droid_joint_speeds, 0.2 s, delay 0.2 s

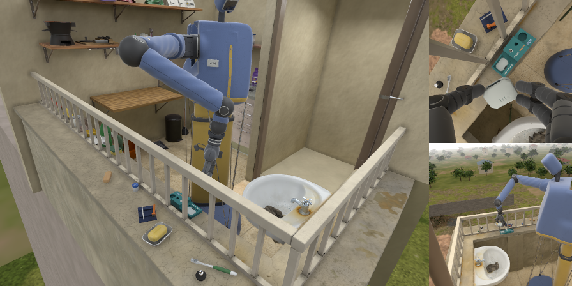R joints 95 23 -120 108 -73 -14 11, 708 -130 1008, 14 -21 -97, -94 26 -20, 58, tips 0 -42 168, 15 36 163, -15 41 169. Torso joints 930. Base. Camera 1724 -235 1693, -89 12 -43, 11 99 5

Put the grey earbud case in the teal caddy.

[-0.07, -0.45, -0.38, -0.50, 0.00, 0.40, -0.53, 0.63, 0.000, 0.000, 0.000, 0.000, 0.000, 0.000, 0.000, 0.000, 0.000, -0.002, 0.000, 0.000, 0.00]
